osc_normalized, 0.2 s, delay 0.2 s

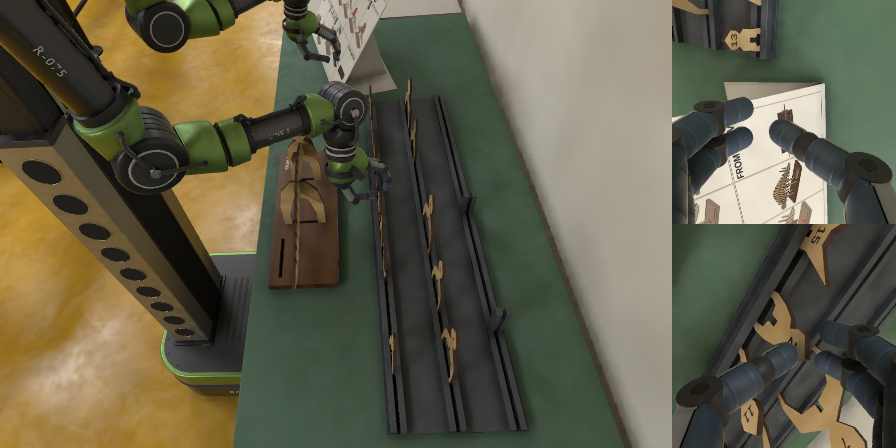R 482 -39 86, 46 9 -88, 67 61 42, 13, tips 0 1 140, 12 32 147, -12 29 147. L 375 410 137, 50 1 -87, -87 -1 -50, 11, tips 0 -1 140, 12 -29 147, -12 -29 147. Base. Camera 451 -653 810, -6 59 -80, 100 0 -7

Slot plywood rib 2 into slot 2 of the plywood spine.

[-0.002, 0.000, -0.006, 0.000, 0.000, 0.000, 0.80, 0.000, 0.000, 0.000, 0.000, 0.000, 0.000, 0.000, 0.000, 0.000, 0.000, 0.000, 0.000, 0.000, 0.000, 0.000, 0.82, 0.000, 0.000, 0.000, 0.000, 0.000, 0.000, 0.000, 0.000, 0.000, 0.000, 0.000, 0.000]
